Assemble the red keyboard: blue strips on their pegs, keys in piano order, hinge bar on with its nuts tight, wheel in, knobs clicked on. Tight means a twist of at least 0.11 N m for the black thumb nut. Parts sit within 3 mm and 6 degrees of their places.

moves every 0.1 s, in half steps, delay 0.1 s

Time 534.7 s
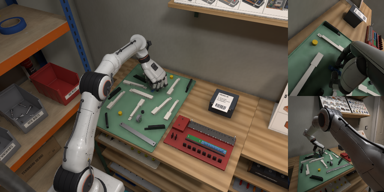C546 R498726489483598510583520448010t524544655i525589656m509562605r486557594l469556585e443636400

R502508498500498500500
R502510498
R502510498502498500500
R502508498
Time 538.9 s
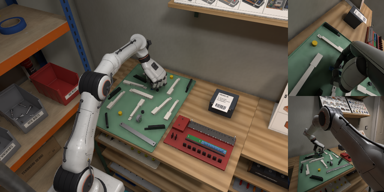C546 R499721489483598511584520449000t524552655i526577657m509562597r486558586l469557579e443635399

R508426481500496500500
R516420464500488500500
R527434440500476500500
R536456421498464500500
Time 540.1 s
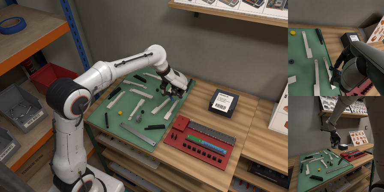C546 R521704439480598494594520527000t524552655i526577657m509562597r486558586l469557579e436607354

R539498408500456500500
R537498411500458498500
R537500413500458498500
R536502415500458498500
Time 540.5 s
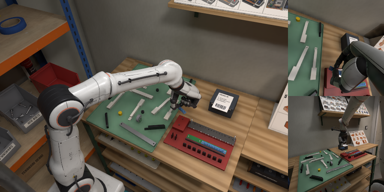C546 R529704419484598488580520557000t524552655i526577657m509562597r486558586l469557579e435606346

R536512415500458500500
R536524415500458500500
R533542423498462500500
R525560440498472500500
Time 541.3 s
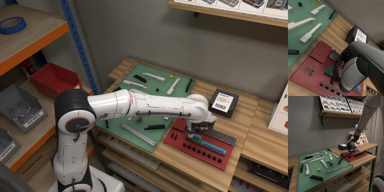C546 R540721396489598483553520583000t524552655i526577657m509562597r486558586l469557579e445608344

hold
hold
R498498498500498500500
hold
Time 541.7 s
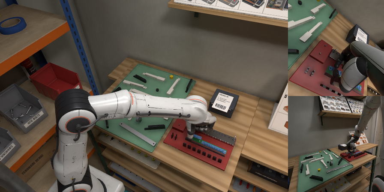C546 R540721396490598483552520583000t524552655i526577657m509562597r486558586l469557579e445608344

hold
R498500498500504500500
R498504496500510500500
R497506494500510500500
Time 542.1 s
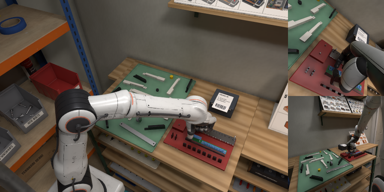C546 R540722395489598483555520581000t524552655i526577657m509562597r486558586l469557579e445608344

R498506496500508500500
R498506496
R498508498
R500510498
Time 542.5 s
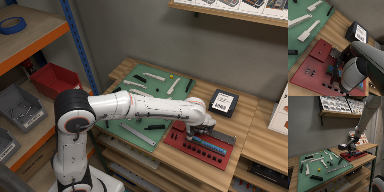C546 R539724395488598484558520579000t524552655i526577657m509562597r486558586l469557579e445608344

R500510500
R498510500
hold
R498496498t502504499i500498500l501500499
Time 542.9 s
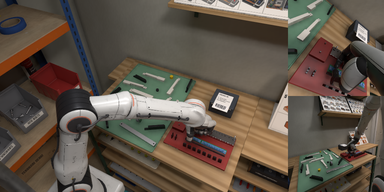C546 R540725395488598484558520579000t524552655i527577656m509562597r486558586l469557579e445608345

hold
hold
hold
hold
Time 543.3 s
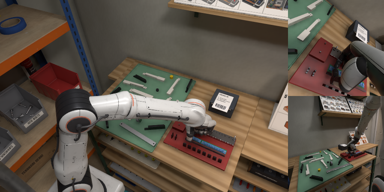C546 R540725395488598484558520579000t525553655i526577658m509562597r486558586l470557578e445608345

hold
hold
R498500500
R498502500
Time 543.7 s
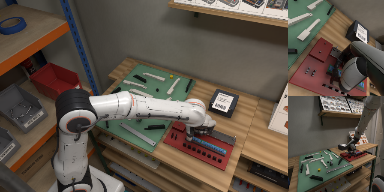C546 R539725395488598484558520579000t525553655i526577658m509562597r486558586l470557578e445608345

hold
R500502500
R500502498
hold
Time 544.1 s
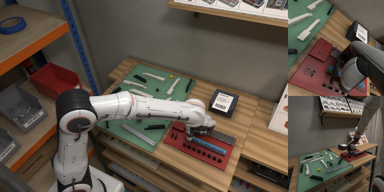C546 R540725395488598484558520579000t526553655i526577658m509562597r486558586l470557578e445608345

R498500496
R497500494
R495502495
hold
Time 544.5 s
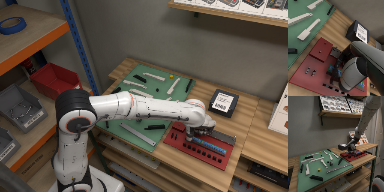C546 R539725395488598484558520579000t526553655i526578658m509562597r486558586l470557578e445608344

R496502499t499502498i500496498
hold
R498502500
hold
hold
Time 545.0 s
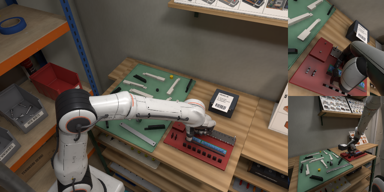C546 R539725395488598484558520579000t525553655i526577657m509562597r486558586l470557578e445608345

R498500498
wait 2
Rt500502499i501498499
R498498498t500501500i500499500
Rt500499500i500501500
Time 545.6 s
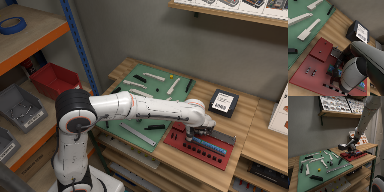C546 R539725395488598484558520579000t525553655i526578657m509562597r486558586l470557578e445608344

R498498498t500498500i499502500
R498496498t500497500i500503500
R498492496t500496500i499503500
R498476498t500495500i499507500m500500503r500500503l500499502
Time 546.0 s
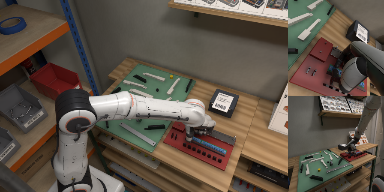C546 R539725394488598484558520579000t525550655i526580658m509562597r486558586l470557578e445608344

R498460500t500498500i499505499l500498503
R497442508m500500503l500499505
R493436521m499500503r500500503l501499503
R489450544m499500503r500500503l501500503
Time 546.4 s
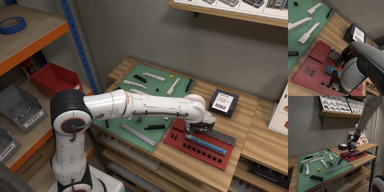C546 R539715396488598484558520579005t525548655i525586657m509562600r486558589l469555582e440607343

R484472563m500500503r500500503l501500502
R483490573m500500503r500500503
R481496575m500500503r500499502
R481498573
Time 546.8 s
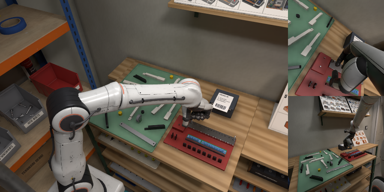C546 R535710412488598483558521579005t525548655i525586657m509561604r486557593l470555584e441607347

R484498566
R488500550m500501501
R490498534
R494498515
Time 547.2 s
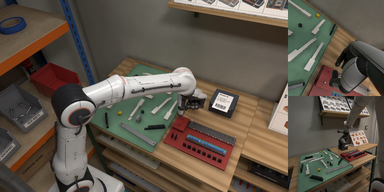C546 R532710423488598483558521579005t525548655i525586657m509562605r486557594l470555584e443608351

hold
hold
hold
Rt500499502i500502503
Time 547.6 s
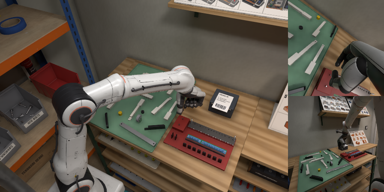C546 R532710424488598483558520579005t525548655i525586657m509562605r486557594l470555584e443608351

Rt500490511i498514514
Rt499469521i495537521
Rt500450520i496552516
Rt500449509i499544505
